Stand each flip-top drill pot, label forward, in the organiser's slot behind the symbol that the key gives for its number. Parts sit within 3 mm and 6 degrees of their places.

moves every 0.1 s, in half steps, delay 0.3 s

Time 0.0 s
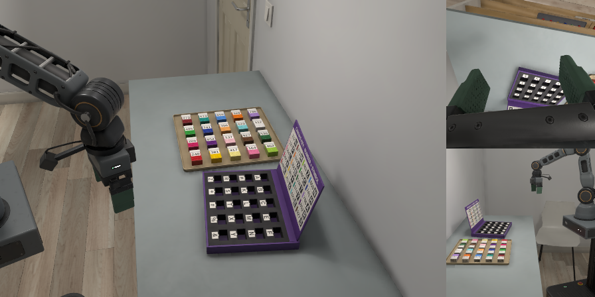C536 R449637399501600500447500584094e372557414

hold
B500500502
B500500509
B500500519
B500500529
R500500502 B500500538
B500500546
B500500554
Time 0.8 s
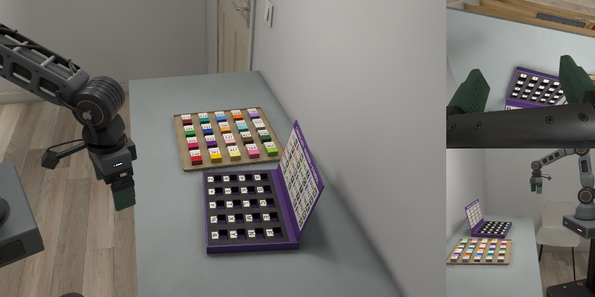C536 R449637401501600500445500583094e372557414

B500500561
B500500567
R499500502 B500500572
B500500577
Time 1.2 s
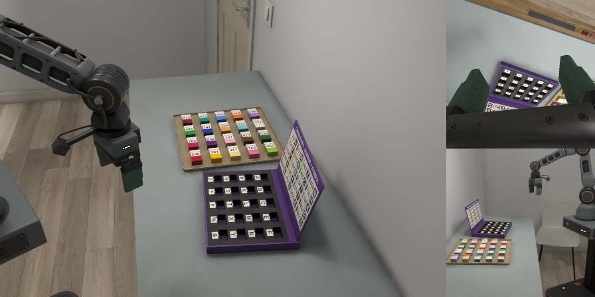C536 R450637415501600500434500575094e371557418

B500500581
B500500584
B500500585
B500500585
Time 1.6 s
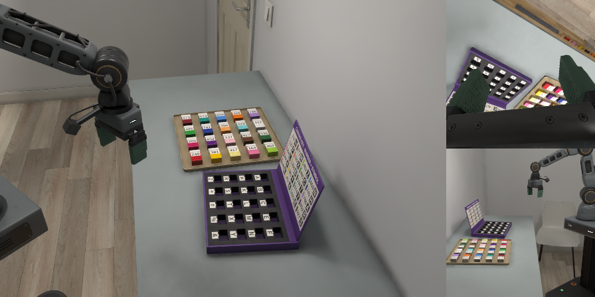C536 R446637436501600500420500560094e368557423

B500500585
B500500583
B500500581
B500500576
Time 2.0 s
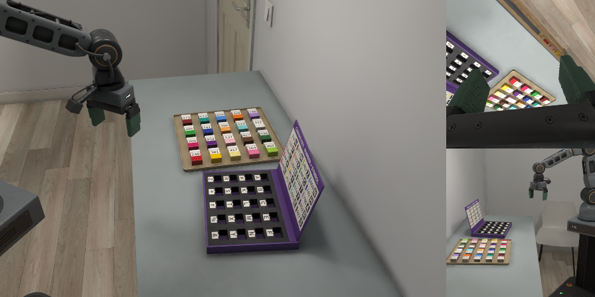C536 R436637460501600500408500539094e364557428

B500500571
B500500565
B500500559
B500500552
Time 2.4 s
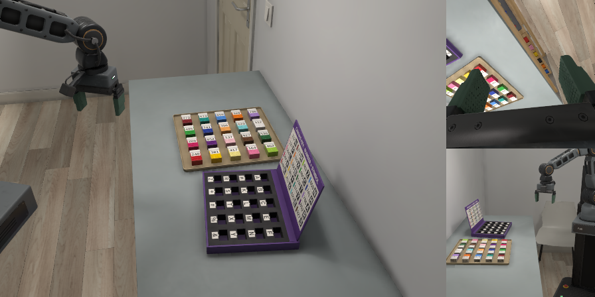C536 R422637480501600500401500517094e359557432

R502500499 B500500544
B500500535
B500500525
B500500516
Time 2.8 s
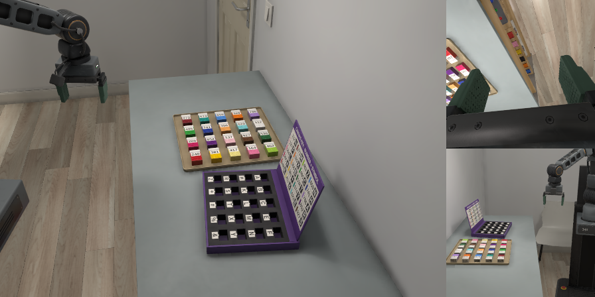C536 R408637492500600500400500499094e355557434

R502500499
B505500502
B513500500
B524500500
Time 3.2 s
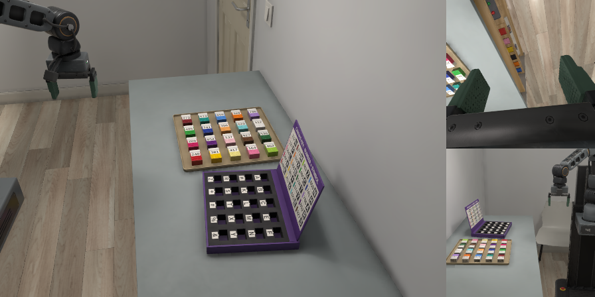C536 R401637497500600500400501491094e353557434

B535500501
B545500501
B553500502
B559500502
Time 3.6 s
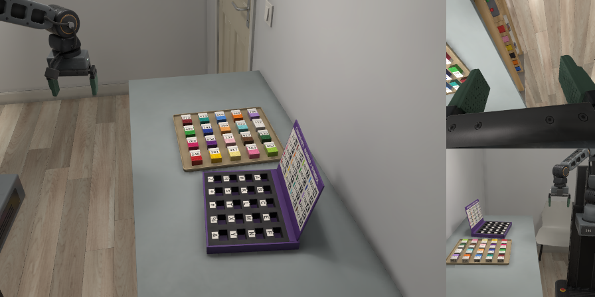C536 R401637502500600501400500490094e352557439

B564500503
B567500503
B570500503
B570500503
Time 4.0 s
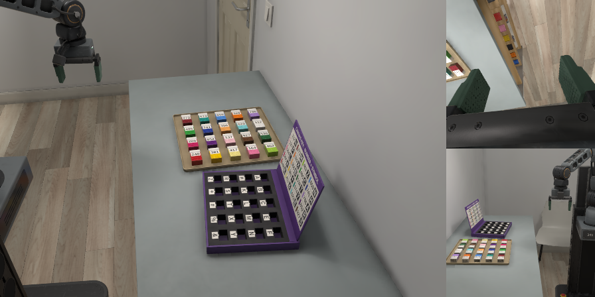C536 R398637523500600500401500490094e350557461

B568500503
B564500503
B560500503
B553500502
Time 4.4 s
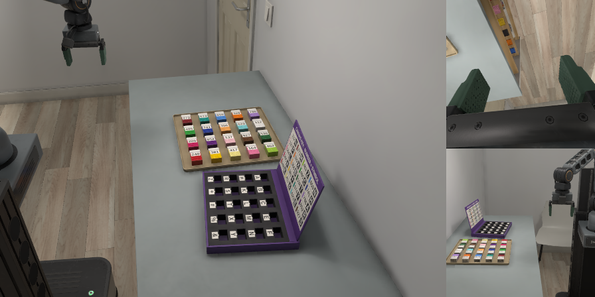C536 R395637552500600500401500489094e347557490

B545500502
B535500501
B526500501
B515500501
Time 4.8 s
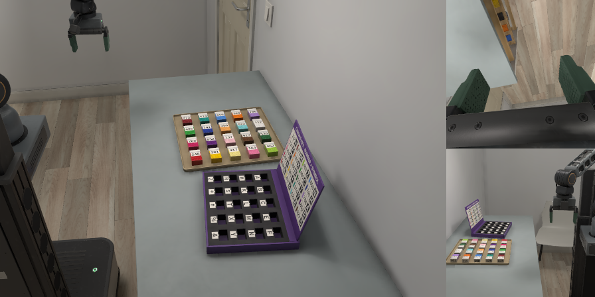C536 R392637578500600500401500489094e344557515

B506500499
B500500493
B499500483
B500500472
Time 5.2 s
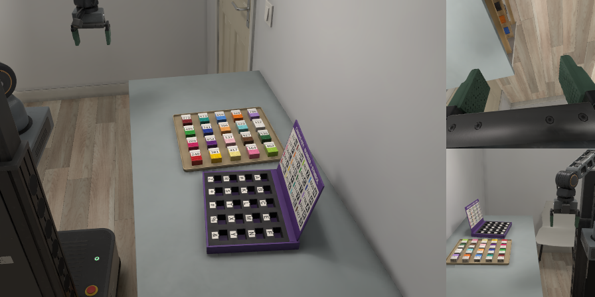C536 R390637590500600500401500488094e343557526

B501500463
B502500455
R502500499 B502500447
R502500499 B502500439
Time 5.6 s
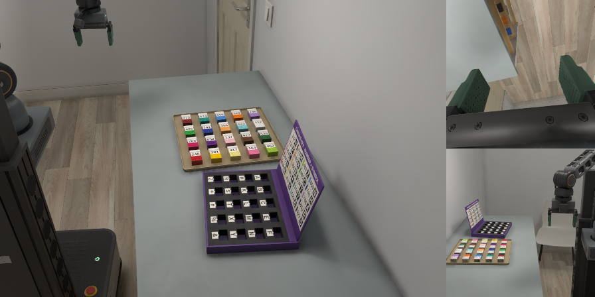C536 R393637588500600500400501492094e344557526

B501500433
B502500428
B502500424
R500500500 B502500419
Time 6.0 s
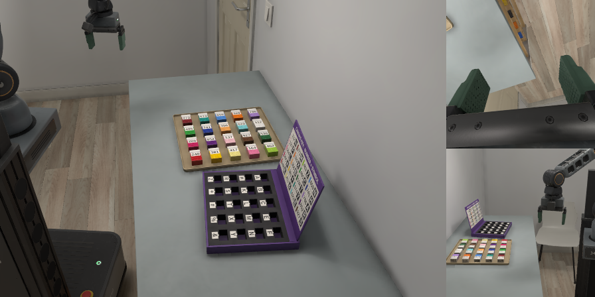C536 R406637579500600500400500507094e348557526

B502500416
B503500415
B503500415
B502500416
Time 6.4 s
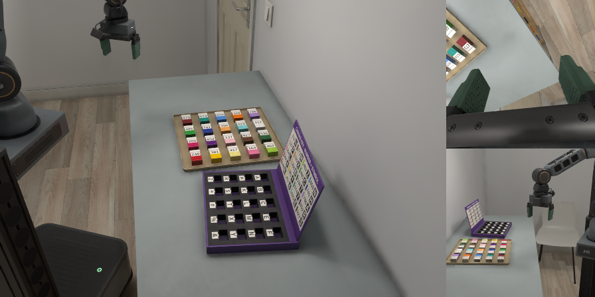C536 R421637563500600500404500529094e353557523

B502500417
B502500421
B502500425
B502500431
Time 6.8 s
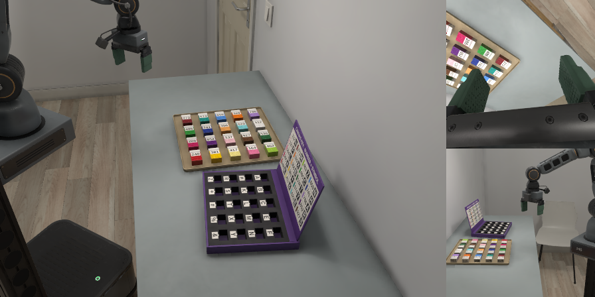C536 R434637541500600500414500551094e358557519

B502500437
B502500444
B501500452
B501500461
